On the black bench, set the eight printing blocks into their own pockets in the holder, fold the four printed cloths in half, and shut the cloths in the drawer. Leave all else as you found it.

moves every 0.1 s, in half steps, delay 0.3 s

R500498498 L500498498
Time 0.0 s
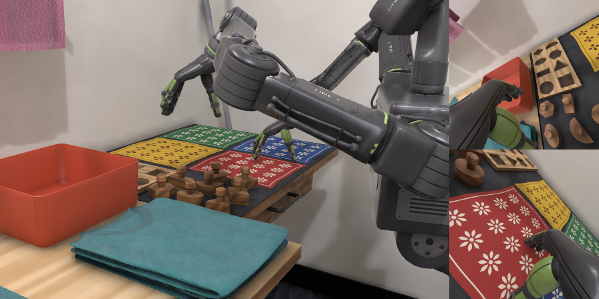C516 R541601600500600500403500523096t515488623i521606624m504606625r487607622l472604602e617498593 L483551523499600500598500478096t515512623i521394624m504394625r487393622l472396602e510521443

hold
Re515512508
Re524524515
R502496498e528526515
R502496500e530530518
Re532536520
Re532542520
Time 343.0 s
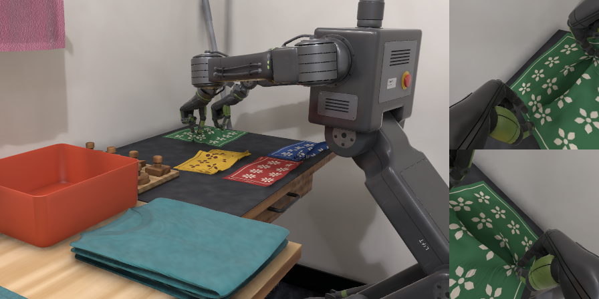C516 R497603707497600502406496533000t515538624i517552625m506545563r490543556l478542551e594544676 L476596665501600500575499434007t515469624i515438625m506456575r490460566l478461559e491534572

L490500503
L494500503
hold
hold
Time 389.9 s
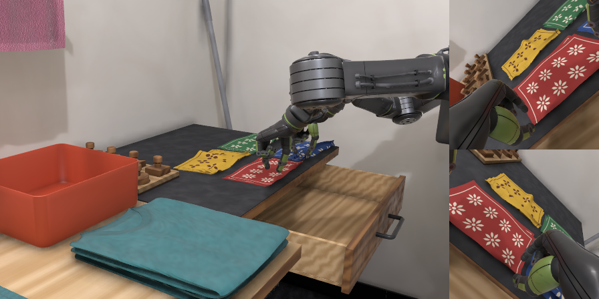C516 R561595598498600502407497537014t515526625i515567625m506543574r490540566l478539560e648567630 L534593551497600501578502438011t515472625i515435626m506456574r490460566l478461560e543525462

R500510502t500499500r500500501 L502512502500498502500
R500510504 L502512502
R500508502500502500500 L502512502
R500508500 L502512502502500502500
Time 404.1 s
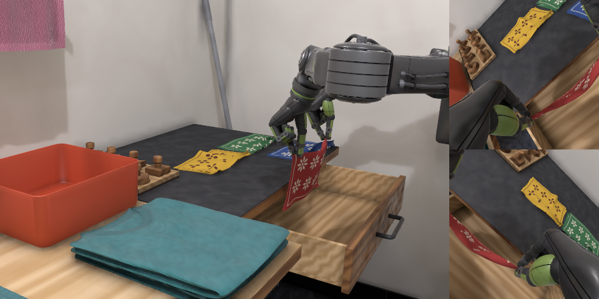C516 R571575568522597487410526535000t515538626i517551625m506545563r490543556l478542550e626544626 L545574523523597487575474439000t515461625i516447626m506455563r490457556l478458551e554517437

hold
hold
hold
hold
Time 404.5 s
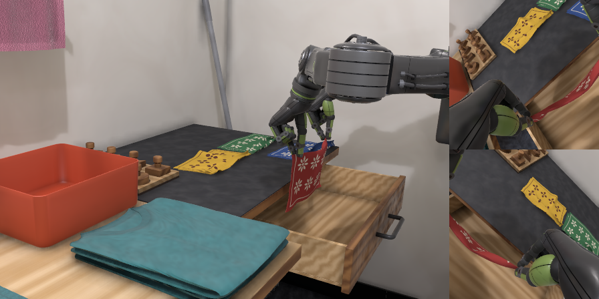C516 R571575568522597487410526535000t515538626i517551625m506545563r490543556l478542550e626544626 L545574523523597487575474439000t515461625i516447626m506455563r490457556l478458551e554517437

hold
hold
hold
hold
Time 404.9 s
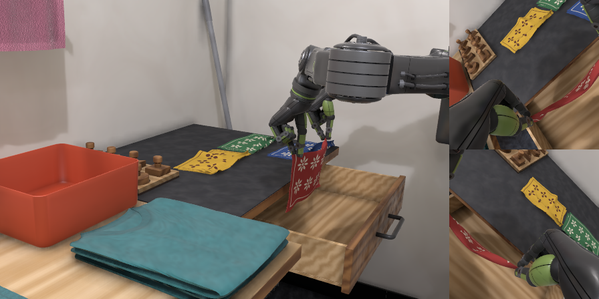C516 R571575568522597487410526535000t515538626i517551625m506545563r490543556l478542550e626544626 L545574523523597487575474439000t515461625i516447626m506455563r490457556l478458551e554517437

hold
hold
hold
hold
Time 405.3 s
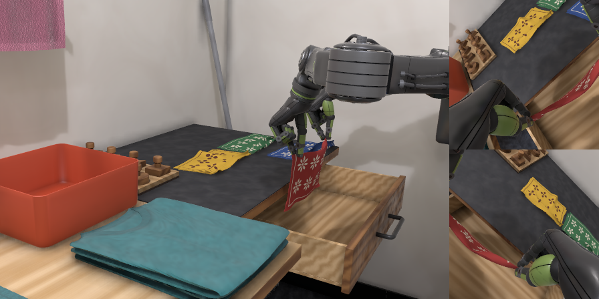C516 R571575568522597487410526535000t515538626i517551625m506545563r490543556l478542550e626544626 L545574523523597487575474439000t515461625i516447626m506455563r490457556l478458551e554517437

hold
hold
R498506504 L498506504
R493516505 L493518505
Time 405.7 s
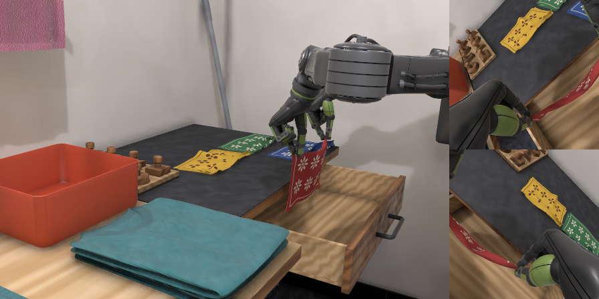C516 R571575568522597487410526535000t515538626i517551625m506545563r490543556l478542550e626544626 L545574523523597487575474439000t515461625i516447626m506455563r490457556l478458551e554517437

R489528509 L489528509
R484536512 L484532512
R482540512 L482538512
R482540514 L482540512
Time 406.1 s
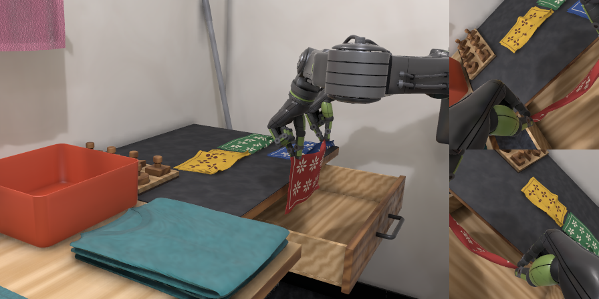C516 R570576568522597487410526535000t515538626i517551625m506545563r490543556l478542550e626544626 L544576523523596487575474439000t515461625i516447626m506455563r490457556l478458551e554518438

R484542512 L482540512
R482540512 L482540512e490506519
R483536510 L484536512
R487530510 L487530510
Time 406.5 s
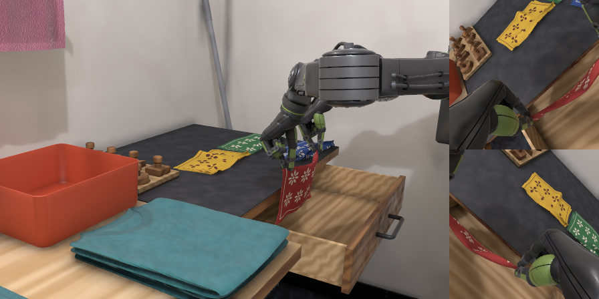C516 R565585571523596487410526535000t515538626i517551625m506545563r490543556l478542550e628548625 L539585526523596487574474438000t515461625i516447626m506455563r490457556l478458551e552520441

R491524509 L489524507
R495518505 L493516505
R504512498 L504510500
R513508493 L513508493
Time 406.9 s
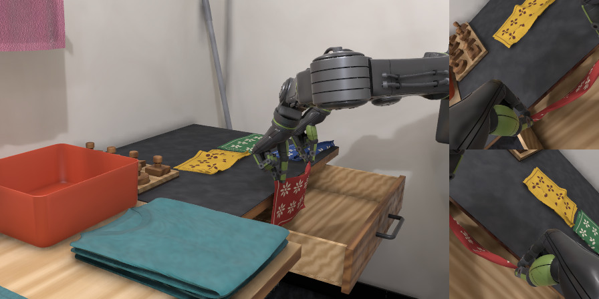C516 R561594573523596487410526535000t515538626i517551625m506545563r490543556l478542550e629552624 L535594529523596487574474438000t515461625i516447626m506455563r490457556l478458551e549522445

R522510488 L522510488
R526516487 L528516485
R530524485 L530522483
R530528483 L530528485
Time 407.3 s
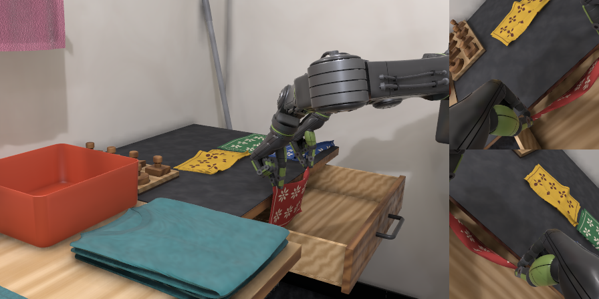C516 R561597573522597487410526535000t515538626i517551625m506545563r490543556l478542550e629554624 L535597528522597487575474438000t515461625i516447626m506455563r490457556l478458551e549523446

R530530483e510514499 L530530485
R530532483 L530530483
R530530483 L530530483
R532530484 L530532483
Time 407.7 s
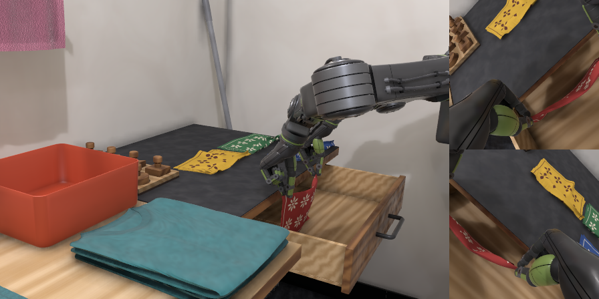C516 R567603570522597487410525535000t515538626i517551625m506545563r490543556l478542550e632557624 L541602525522597487575474438000t515461625i516447626m506455563r490457556l478458551e551526443

R530530485 L530530483
R530532483 L530530483
R530530483 L530530483
R530530483 L530530483
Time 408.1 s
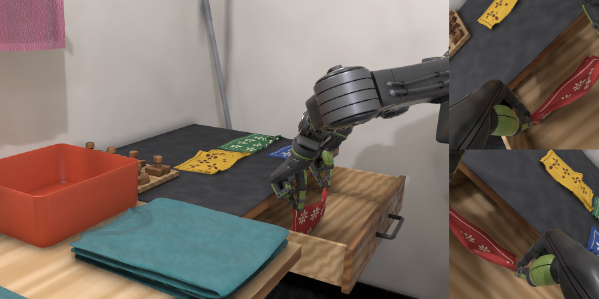C516 R573610566522597487410525535000t515538626i517551625m506545563r490543556l478542550e635561624 L547610521522597487575474438000t515461625i516447626m506455563r490457556l478458551e552529441

R530530483 L530530483
R530532483 L530530483
R530532483 L530530485
R530530483e509514495 L530530485
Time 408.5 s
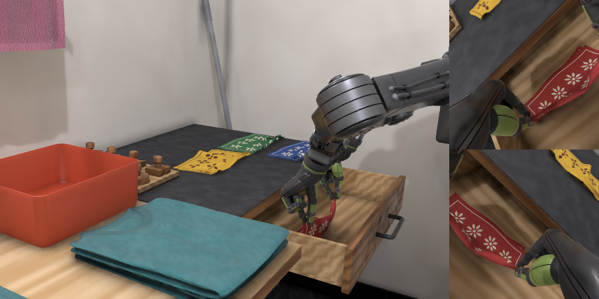C516 R580617562522597487410525535000t515538626i517551625m506545563r490543556l478542550e638566623 L554617518522597487574474438000t515461625i516447626m506455563r490457556l478458551e553532439

R530530483 L530530483
R530530485 L530530483
R528528487 L528526485e502510500
R524524489 L524522489
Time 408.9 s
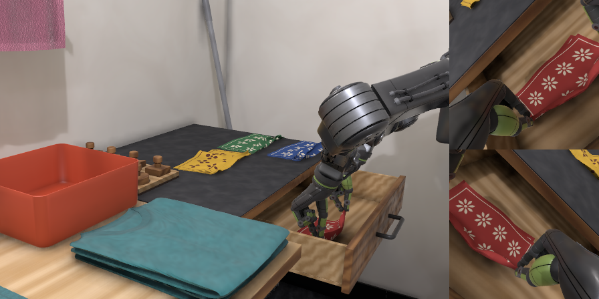C516 R586624559522597487410525535000t515538626i517551625m506545563r490543556l478542550e641570621 L560624514522597487575474438000t515461625i516447626m506455563r490457556l478458551e555535439

R519518490 L517518490
R515512492 L513514491
L508506497
R504500498
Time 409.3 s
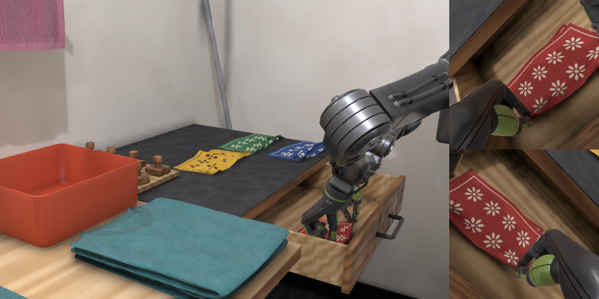C516 R592631556522597487410525535000t515538626i517551625m506545563r490543556l478542550e644574620 L566630511522597487574474438000t515461625i516447626m506455563r490457556l478458551e555538439

hold
hold
hold
Rt501515494i502488495m500499503r500499502l500499501 Lt501487495i502512495m500501503r500501502l500501501
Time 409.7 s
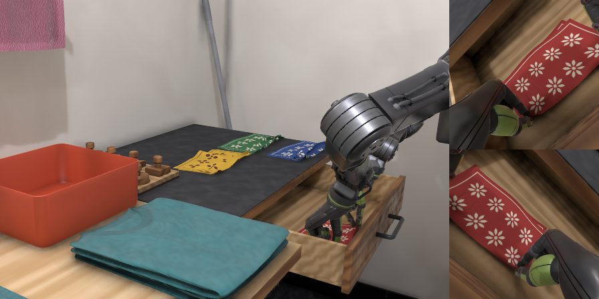C516 R593633554522597487410525535000t515538626i517551625m506545563r490543556l478542550e645575619 L567633510522597487574474438000t515461625i516447626m506455563r490457556l478458551e556539438

Rt501500498i500504499m500499506r500499504l501498505 L502496500t500501498i500498499m500502507r500501504l501502505
Rt500490499i498514500m500498508r500498508l501497506 Lt500511499i499488499m500501506r500503507l500501505
Rt500488499i498516500m500499508r500499505l501499507 Lt500513499i499486499r500502507l501501507
Rm500500505 L500498500t500512500m500500502r500501505
Rt500496500i500505500r500500502 Lt500505500i499495500m500500502l501501503
Ri500501500m500501501l500500501 Lm500500502r500500502
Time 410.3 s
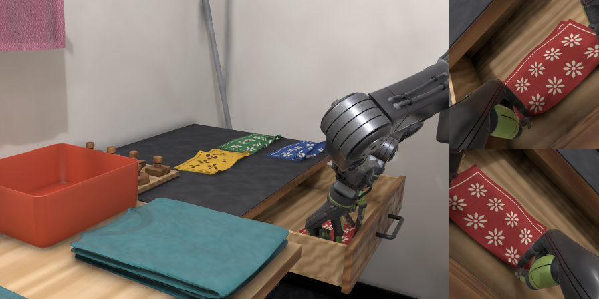C516 R593633554522597487410525535000t515536624i516555625m506543569r490541560l479539555e645575619 L567632510522597487574474438000t515463624i516444625m507457569r490459560l478460555e556539438

Rr500500502 Lm500500502r500500501
R500496500r500500502 L502496500i500501500m500500502
R500494500 Lm500500502
R502494500 L502494500m500500502
R502492502 L502490500
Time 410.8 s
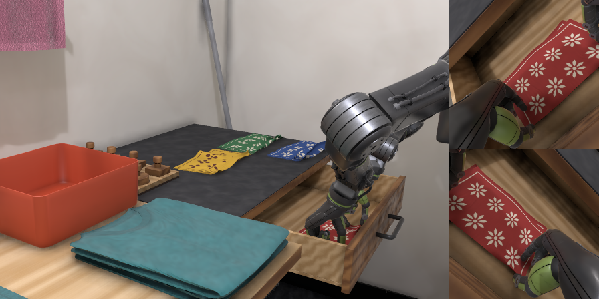C516 R593633554522597487410525535014t515526624i515567625m507544574r490541565l479539559e645575619 L567632510522597487574474438014t515474624i515432625m507456571r490460566l479461560e556539438

R500488502 L500486502
R500482502 L500482502
R500474502 L500474502
R498466504 L498466504
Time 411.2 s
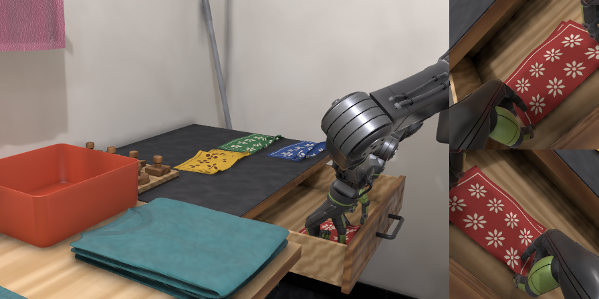C516 R593632554522597487410525535014t515527624i515567625m507544574r490540566l479539559e645575619 L567631510522597487574474438014t515474624i515433625m507457574r490460566l479461560e556539438

R496456503 L495456505
R493454505e481478508 L493454505
R496470503e485484504 L498470504
hold
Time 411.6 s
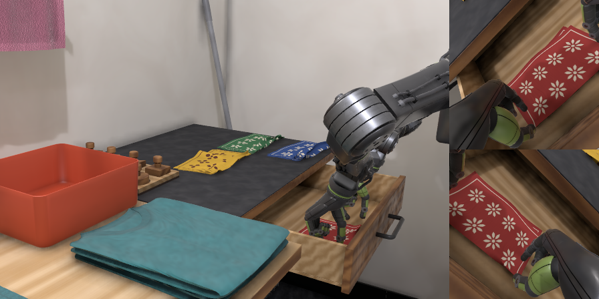C516 R593626555522597487410525535014t515527624i515567625m507544574r490540566l479539559e644573620 L566626510522597487574474438014t515474624i515433625m507457574r490460566l479461560e556536436

L502498500
hold
hold
hold
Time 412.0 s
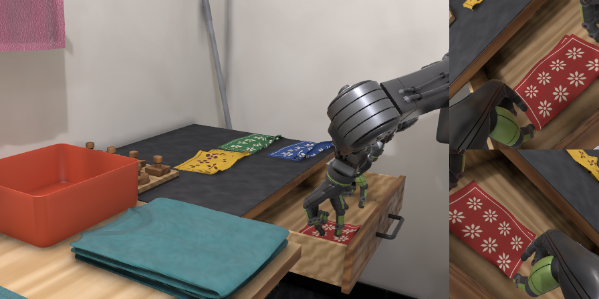C516 R591620555522597487410525535014t515527624i515567625m507544574r490540566l479539559e641571621 L565620511522597487574474438014t515474624i515433625m507457574r490460566l479461560e557534435

R499482512t500492500i500508500 L499480512t500508500i500492500
R495462524 L493460523
R490446537 L489444539
R488438547 L488436549
R491434559 L490434563e466480550
R496440570502500500500 L495440572502500502500e462480566
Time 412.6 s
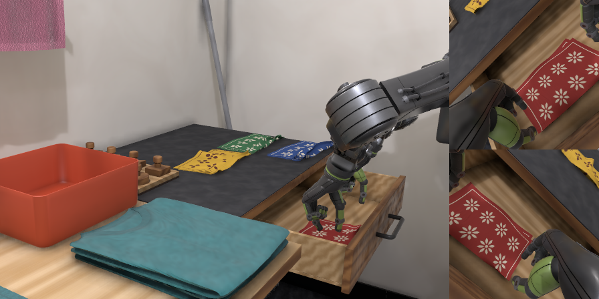C516 R591616558522597487410525535023t515521624i515573625m507544574r490540566l479539559e641569623 L565616513522597487575474438022t515479624i515427625m507457574r490460566l479461560e556533436

R501452579503500504500 L500452583502500504500
R504460585503500506500 L505460589503500506500
R506468587503500506500e557460547 L509468592503500506500
R508472588503498504500 L509470592503500506500
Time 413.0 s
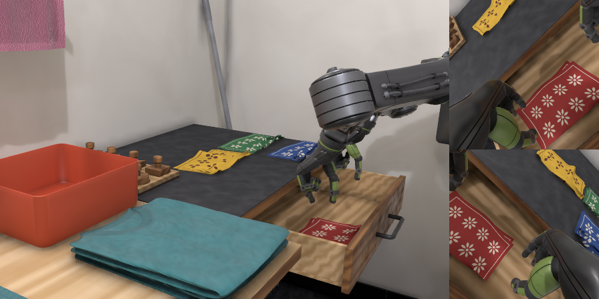C516 R589603570522597487410525535026t515519624i515575625m507544574r490540566l479539559e644560632 L562603526522597487575475438025t515482624i515425625m507457574r490460566l479461560e549529446

R507472590503498504500 L509472592503500506500
R508474588503500506500 L507472590505500505500
R507472590503500506500 L507472592505500505500
R510474588503500506500 L507476592503500506500
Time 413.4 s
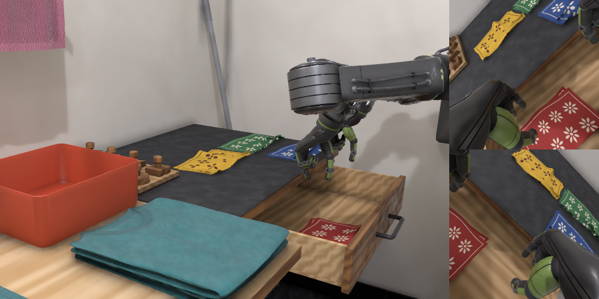C516 R589596590518598490409520535026t515519624i515575625m507544574r490540566l479539559e657552642 L563595547517598489576480438026t515482624i515425625m507457574r490460566l479461560e542528467

R510482588503502506500 L507484593505500509500
R509488592505502507500 L507492595505502509500
R509498590507502509500 L503502593505504509500
R510506588507504509500 L503510591507504509500
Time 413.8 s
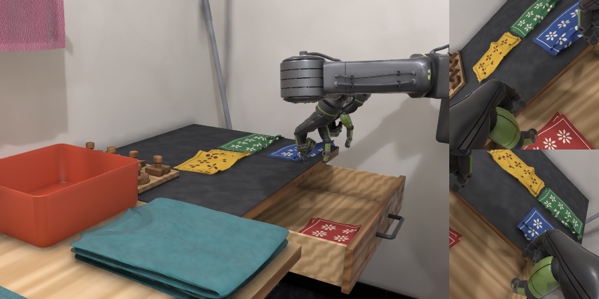C516 R590591610514599492408516535026t515519624i515575625m507544574r490540566l479539559e671545648 L564590567514599492576484437026t515482624i515425625m507457574r490460566l479461560e541527488

R509512590507504509500e548484502 L503514591509504509500
R510514586507504511500e544482501 L501516589507504509500
R509514578507504511500e536492498 L500516581507502509500
R508512567505504509500 L500514568507502509500
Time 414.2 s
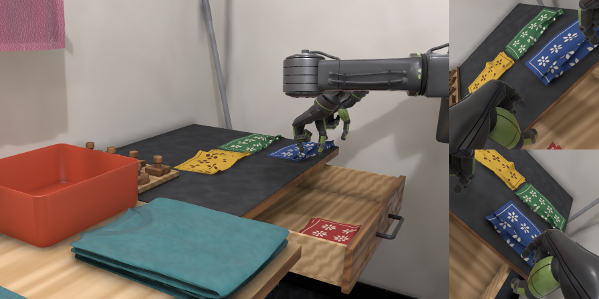C516 R592590630508600496408509538026t515519624i515575625m507544574r490540566l479539559e684542649 L565590589507600495576491435026t515482624i515425625m507457574r490460566l479461560e545528507

R506508551503502506500 L500508552505502507500
R504506537503502504500 L499506538503502504500
R504502519 L500502518
hold
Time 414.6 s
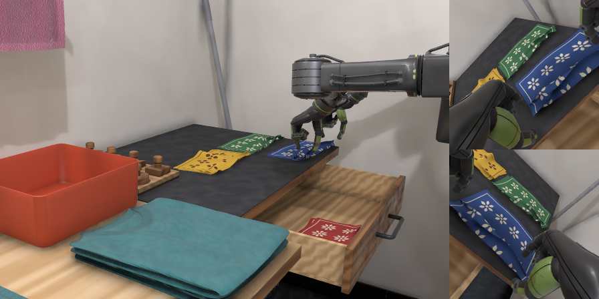C516 R593594648501600499409501540026t515519624i515575625m507544574r490540566l479539559e692539649 L565594607501600499575499433026t515482624i515425625m507457574r490460566l479461560e552531521

hold
L500498498
hold
L502498498
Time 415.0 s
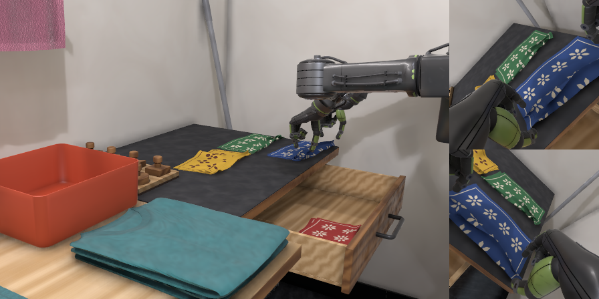C516 R594595654499600500409499541026t515519624i515575625m507544574r490540566l479539559e693539649 L564595613499600500574501433026t515482624i515425625m507457574r490460566l479461560e555532525

hold
R498498496 L501498494
R499496494
R498496496
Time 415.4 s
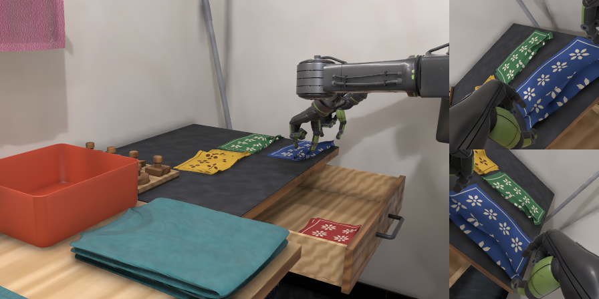C516 R594595654499600501409499541026t515519624i515575625m507544574r490540566l479539559e693539649 L564595613499600500574501433026t515482624i515425625m507457574r490460566l479461560e555532525

hold
hold
hold
R500502496 L498502498
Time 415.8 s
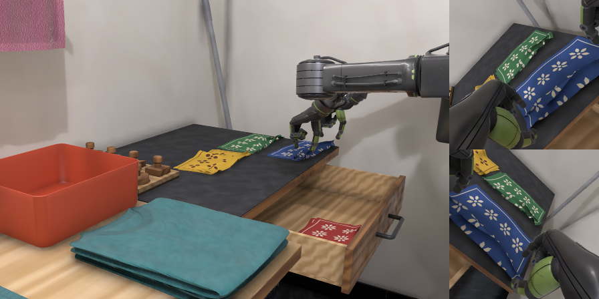C516 R594595653499600501409499541026t515519624i515575625m507544574r490540566l479539559e693539649 L564595613499600500574501433026t515482624i515425625m507457574r490460566l479461560e555532525

R502508496 L498508498
R502514496 L496514500
R502518498 L496518502
R500520498 L496522502
R500518498 L496520502
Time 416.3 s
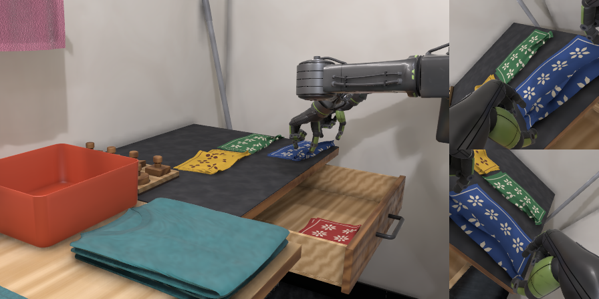C516 R594596653499600501409499541026t515519624i515575625m507544574r490540566l479539559e693540649 L564596613499600500574501433026t515482624i515425625m507457574r490460566l479461560e555532525

R500514498 L496514502
R500508496 L496508500
R500502496
L500500498
